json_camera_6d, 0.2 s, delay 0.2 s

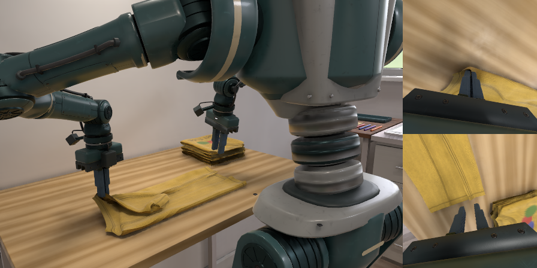R 54 46 1031, -10 92 38, -59 -36 72, 21. L -255 149 822, 1 97 23, 58 -20 79, 2. Base. Camera 1186, -2 -97 -23
{"right": {"position": [0.054, 0.046, 1.031], "rotation": [-0.800, 0.157, -0.579, -0.592, -0.363, 0.719], "gripper": 0.021}, "left": {"position": [-0.255, 0.149, 0.822], "rotation": [-0.816, -0.122, 0.565, 0.578, -0.195, 0.792], "gripper": 0.002}, "base": [0.000, 0.000, 0.000]}

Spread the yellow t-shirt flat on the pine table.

{"right": {"position": [0.054, 0.046, 1.031], "rotation": [-0.800, 0.157, -0.579, -0.592, -0.363, 0.719], "gripper": 0.021}, "left": {"position": [-0.266, 0.162, 0.838], "rotation": [-0.792, -0.134, 0.595, 0.610, -0.188, 0.770], "gripper": 0.004}, "base": [0.000, 0.000, 0.000]}
